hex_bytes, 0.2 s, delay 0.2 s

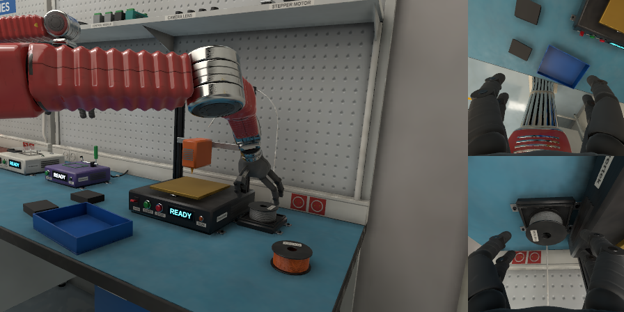R 97 263 944, 25 87 43, -87 0 49, 110, tips 18 -63 146, 18 63 146, -18 63 146, -18 -63 146. L -488 42 902, 0 100 0, 98 0 -21, 126, tips 18 74 147, 18 -74 147, -18 -74 147, -18 74 147. Camera 1226, 1 15 99, 100 -6 0

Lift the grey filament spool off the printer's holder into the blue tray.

7F68009328008008001F1800800800800800800800800800800800800800800800800800800000800800800800800800800800800800800800
